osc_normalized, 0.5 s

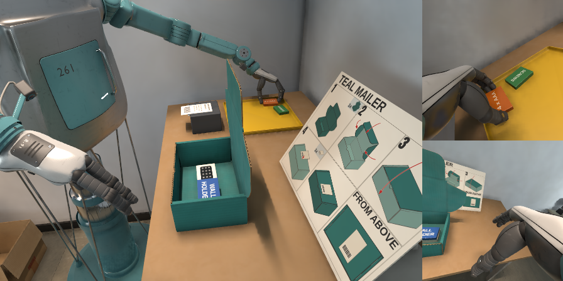R 431 -314 232, 14 36 -92, 98 -17 8, 96, tips 15 -12 123, 21 106 124, 4 106 125. L 535 555 21, 15 -31 -94, -95 -32 -5, 57, tips 15 -10 124, 21 -81 126, 4 -81 125. Base. Camera 730 -556 512, -34 78 -52, 93 35 -9

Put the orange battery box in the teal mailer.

[0.000, 0.000, 0.000, 0.000, 0.000, 0.000, -1.00, 0.000, 0.000, 0.000, 0.000, 0.000, 0.000, 0.000, 0.000, 0.000, -0.008, -0.044, 0.121, -0.025, 0.007, -0.001, 0.23, -0.003, -0.062, -0.008, 0.002, 0.047, -0.003, 0.002, 0.032, -0.003, 0.000, 0.000, 0.000]
